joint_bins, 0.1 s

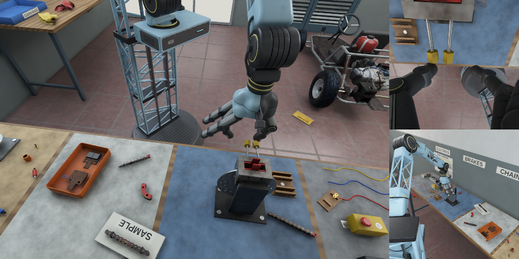R joints 0 43 -31 93 27 51 103, 734 -254 213, 1 1 -100, -81 -59 -1, 60, tips 0 -43 176, 30 124 158, 0 41 178, -30 123 158. Torso joints 588. Camera 891 -667 676, -45 51 -74, 72 69 3

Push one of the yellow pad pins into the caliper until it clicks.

128 128 128 127 128 129 128 103 128 128 128 128 128 128 128 128 128 128 128 128 128
